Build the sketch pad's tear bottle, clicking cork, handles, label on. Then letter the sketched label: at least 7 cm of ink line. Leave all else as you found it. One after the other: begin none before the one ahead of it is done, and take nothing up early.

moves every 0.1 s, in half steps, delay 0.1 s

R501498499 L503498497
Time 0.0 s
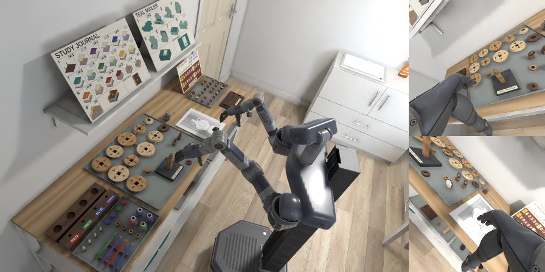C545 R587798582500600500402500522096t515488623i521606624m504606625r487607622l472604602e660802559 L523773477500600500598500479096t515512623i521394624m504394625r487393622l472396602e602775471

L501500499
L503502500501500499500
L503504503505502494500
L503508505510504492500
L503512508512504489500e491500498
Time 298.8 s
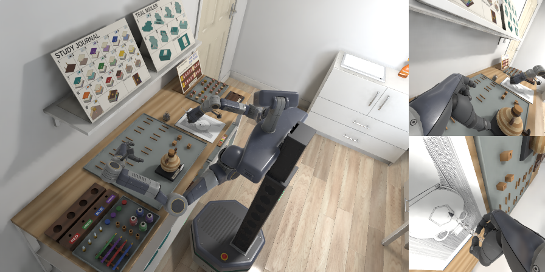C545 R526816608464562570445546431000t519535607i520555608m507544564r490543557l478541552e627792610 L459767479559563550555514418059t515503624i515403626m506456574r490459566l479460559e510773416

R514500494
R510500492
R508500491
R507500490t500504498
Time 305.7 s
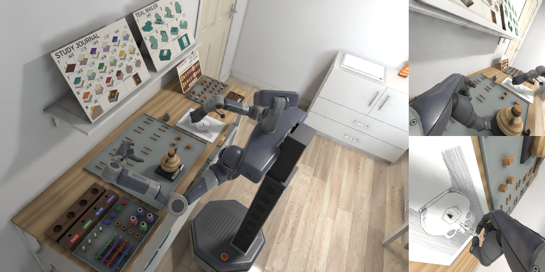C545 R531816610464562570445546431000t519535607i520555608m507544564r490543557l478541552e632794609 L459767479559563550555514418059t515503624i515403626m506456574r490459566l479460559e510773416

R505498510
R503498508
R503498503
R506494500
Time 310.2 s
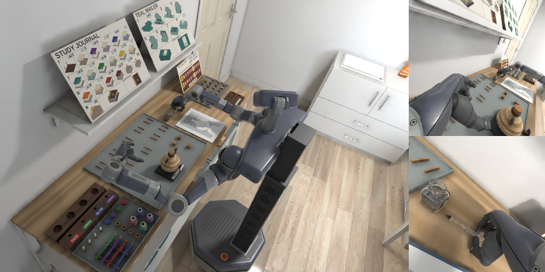C545 R503830635500600500411500546000t519535606i520555607m507544564r490543557l478541552e601793602 L459767479559563550555514418059t515503624i515403626m506456574r490459566l479460559e510773416

hold
Rt500503498i500498499
Rt500501500i500499500
Rt500499500i500501500
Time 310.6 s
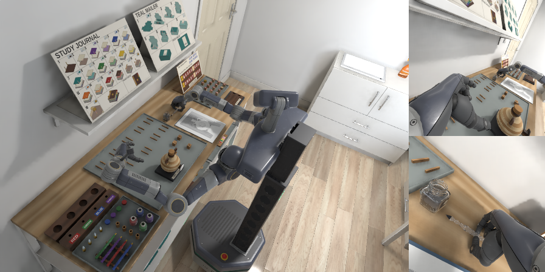C545 R504830635500600500411500546000t519535606i519556607m507544564r490543557l478541552e601793602 L459767479559563550555514418059t515503624i515403626m506456574r490459566l479460559e510773416

Rt500498500i500502500
Rt500496500i500504500
Rt500495501i500505500
Rt499491501i498511501m500499504r500499502l501498502
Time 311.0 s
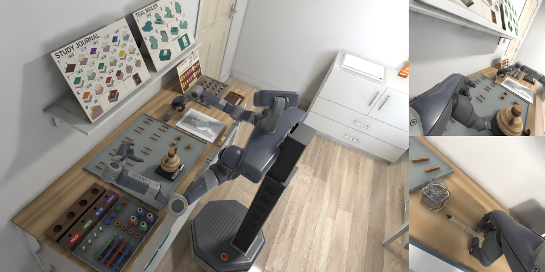C545 R504830635500600500411500546004t519532606i520558607m507544564r490543557l478541552e601794602 L459767479559563550555514418059t515503624i515403626m506456574r490459566l479460559e510773416

Rt499491501i498511501m500500506r500497504l500499504
Rt498492501i497510501m500500506r500498506
Rm500500506l500500503
Rt499500500i499500500r500500505l501499504
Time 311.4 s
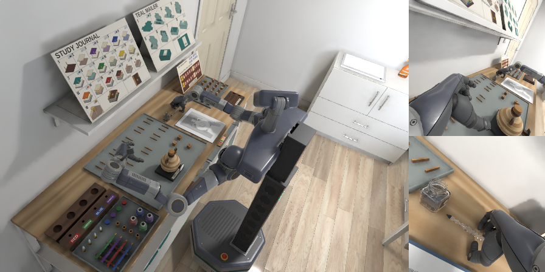C545 R504830635500600500411500546017t517524606i517569607m507544570r490540562l478540556e601794602 L459767479559563550555514418059t515503624i515403626m506456574r490459566l479460559e510773416

Rt500505499i501495499m500500501r500500501l501499501
Ri501494499m500500497r500501498l501500498
Rr500500497
Rm500500497r500500497
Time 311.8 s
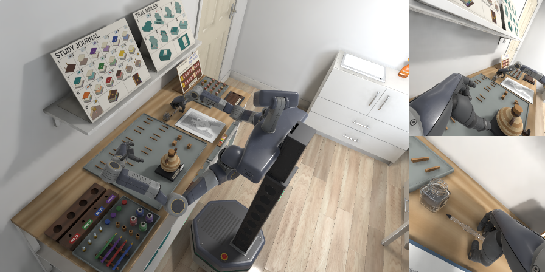C545 R504830635500600500411500546012t517527606i518565606m507544571r490541563l479539557e601794602 L459767479559563550555514418059t515503624i515403626m506456574r490459566l479460559e510773416

Rt500502500i500499500m500500497r500500497l500500498
Rt500502500i500499500m500500497l500500498
Ri500500501m500500497r499501498
R503488500i500501501l500501499
R504472498t501499500m499500500l500501500
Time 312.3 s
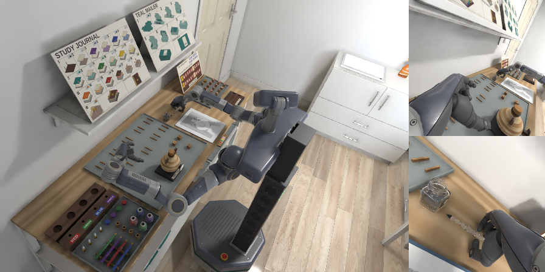C545 R504830635500600500411500546008t517530605i518563606m507544567r490541560l479540554e601794602 L459767479559563550555514418059t515503624i515403626m506456574r490459566l479460559e510773416

R510456495t500497501i499503501m500499507r500499507l500499506
R521446492
R529434489t500498501m500500506
R533426484
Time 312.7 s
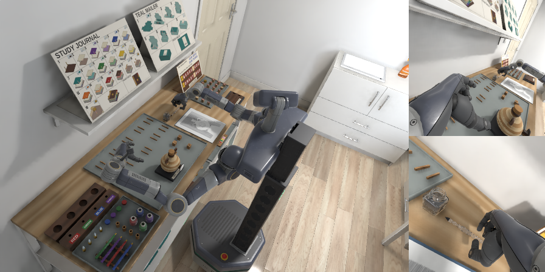C545 R506822634500600501411500546011t517528606i517566608m507543572r490540564l478539558e602792604 L459767479559563550555514418059t515503624i515403626m506456574r490459566l479460559e510773416

R534422483
R533426484
R526442489e505476515
R518460492
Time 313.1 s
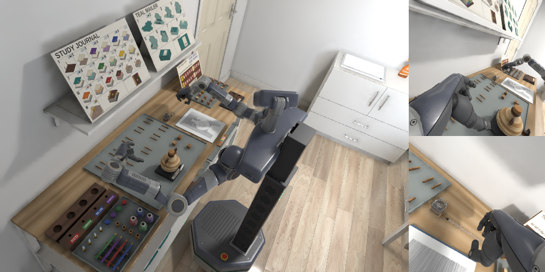C545 R513806631500600501411499546012t517527606i517567608m506543574r490540566l478539560e605789607 L459767479559563550555514418059t515503624i515403626m506456574r490459566l479460559e510773416

R511480497
hold
hold
hold
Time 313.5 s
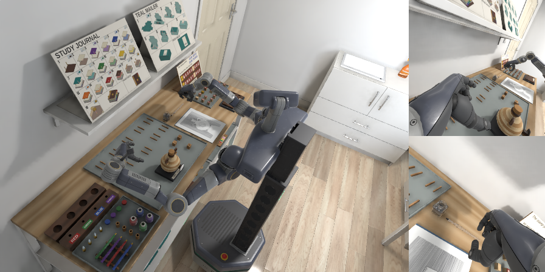C545 R515800629500600501411500546012t517527606i517567608m506543574r490540566l478539560e606787608 L459767479559563550555514418059t515503624i515403626m506456574r490459566l479460559e510773416

hold
hold
hold
hold
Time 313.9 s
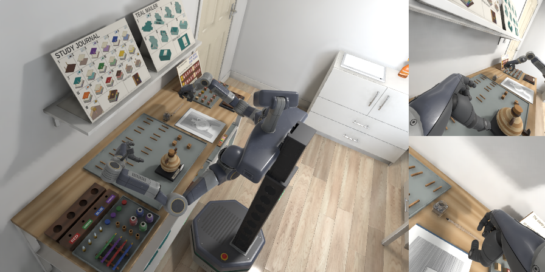C545 R515800629500600500411500546012t517527606i517567608m506543574r490540566l478539560e606787608 L459767479559563550555514418059t515503624i515403626m506456574r490459566l479460559e510773416

hold
hold
hold
hold
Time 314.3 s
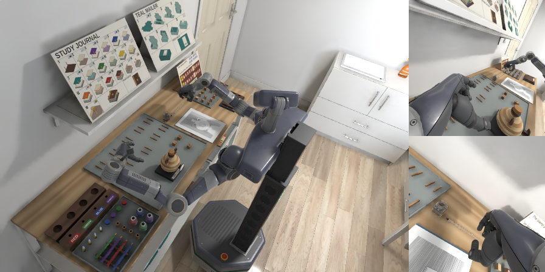C545 R515800629500600500411500546012t517527606i517567608m506543574r490540566l478539560e606787608 L459767479559563550555514418059t515503624i515403626m506456574r490459566l479460559e510773416

done
